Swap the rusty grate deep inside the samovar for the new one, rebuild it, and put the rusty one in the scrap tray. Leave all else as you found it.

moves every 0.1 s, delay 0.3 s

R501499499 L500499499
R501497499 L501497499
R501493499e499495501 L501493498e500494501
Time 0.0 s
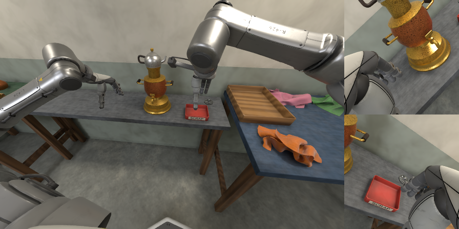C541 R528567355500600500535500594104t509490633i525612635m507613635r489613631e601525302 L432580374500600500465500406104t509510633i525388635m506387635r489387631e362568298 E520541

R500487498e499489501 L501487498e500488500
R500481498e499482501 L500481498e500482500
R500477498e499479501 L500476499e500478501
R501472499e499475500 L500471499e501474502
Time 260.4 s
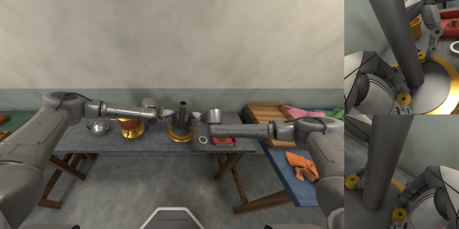C546 R532658377474596497488500599018t516534634i525568635m506568635r489563631e620586305 L504658378518596479423500437016t516464634i525432636m506433634r489437631e409571329 E500546

R499500497500552499500t500513495i499492497m500491496e450535510 Lt497482494
R499499497500543499500t501515495m499490496 Lt497482494
R500499497500525499500t500515495 Lt497482494
Rt500514495m499489496 Lt497482494
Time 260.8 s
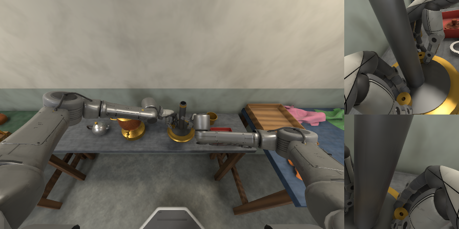C546 R532658377477596514555501584016t516536634i525567634m507570636r489563631e605601307 L505658378518596479423500437016t516464634i525432636m506433635r489437631e409571329 E500546

Rt500514495 Lt497482494
Rt500514495 Lt497482494
R500499499500500500500t500514495 Lt497482494
Rt500514495 Lt497482494
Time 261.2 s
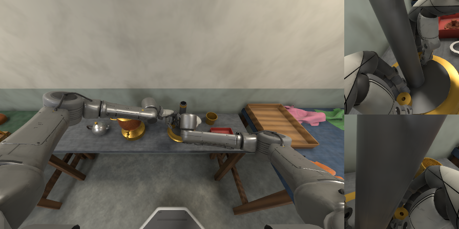C546 R532658377482596521577501563016t516537633i525566634m506571636r489563631e599605308 L505658377518596479423500437016t516464634i525432636m506433635r489437631e409571329 E500546

Rt500514495 Lt496482494
Rt500514495m499488495 Lt496482494
R500499499500500500500t500514495i499494498 Lt496482494
Rt500514495 Lt496482494
Rt500514495 Lt496482494
Rt500514496 Lt496482494
Rt500511497i499496499m500491497 Lt497486496i499510497
R501499498t500504499i500499500m500497499 Lt499495499i500503499m500501500
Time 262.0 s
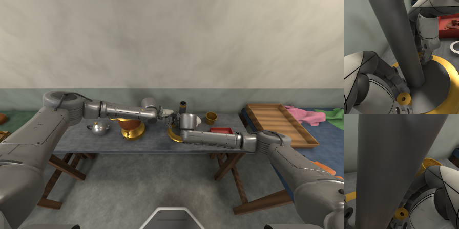C546 R531658377482596520577500564016t516536633i525566634m506570636r489563631e598605308 L505658378518596479423500436016t516465634i525432636m506433635r489437631e409571329 E500546

R501499497500501499500t500500499i500501500m500501500 Lt500501500i500499500m500499500
Rt500499500r500501500 Lr500499500
R501498498500500500500i500501500m500501500r500502500 L500498498500499500500i499499500m500498500r500498500
R501494499500496500500t500499500r500502500 L500494497500496500500t500500499
R501488499500491500500t500497500i500502500m500503500r500504500 L499488497500491500500t500502500i500497500m500497500r500496500
R501477499500484500500t499492500i499507500m500506500r500509500 L497477497500484501500t499508500i500494500m500492500r500491500
R503466499500478500500t498488500i499512500m500508499r500515500e528471503 L494467496500477500500t498511500i500491499m500489500r500487500
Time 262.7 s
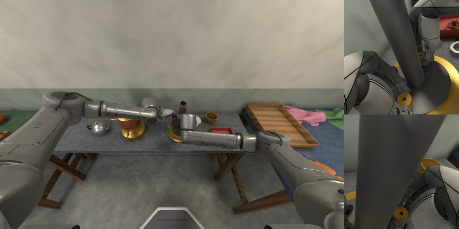C546 R532658376483596521577500564020t516535633i526568635m506572636r489564631e599605308 L505658378518596479423500436020t516467634i525430636m506432635r489436631e409571329 E500546

R504454499500479500500t498487500i499513500m500510499r500516500e530464504 L485458496500478500500t498512500i500490500m500488501r500487500
R506447499500483500500t498487501i500513501m500510500r500514500e527463504 L476453497500481500500t498511500i500490500m500489501r500487500
R507443499500486501500t498488501i500512501m500511500r500512500e524463503 L470451497500484500500t498510500i500490500m500490500r500488500
R507443498500487500500t498488500i500511500m500511500r500511500e522461503 L469452496500485500500t498511500i500489500m500489500r500488500
